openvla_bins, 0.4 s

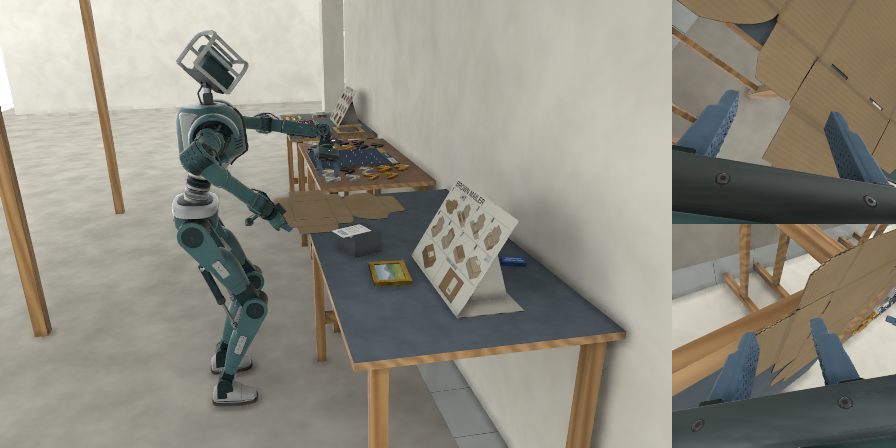R -190 -1 2065, 37 34 86, -52 -69 50, 46. L -35 -231 2547, 9 97 -21, -84 -4 -54, 76. Base. Camera 1567, -2 -94 -34

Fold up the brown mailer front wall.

115 134 131 151 137 139 107 132 127 128 114 120 130 177 128 128 128
